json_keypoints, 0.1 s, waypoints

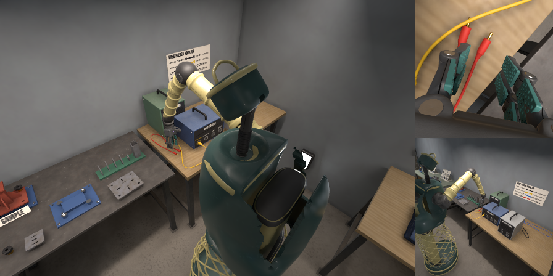R 754 -192 88, -16 10 -98, -28 95 14, 50. Base. Camera -215 487 1124, 51 -57 -64, -74 -68 1
{"arm": {"points": [773.8, -203.4, 205.5, 763.9, -224.9, 82.8, 744.2, -158.7, 92.7]}, "base": [0.0, 0.0, 0.000]}

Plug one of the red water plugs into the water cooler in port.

{"arm": {"points": [773.4, -202.5, 201.0, 763.5, -224.0, 78.3, 743.7, -157.8, 88.1]}}
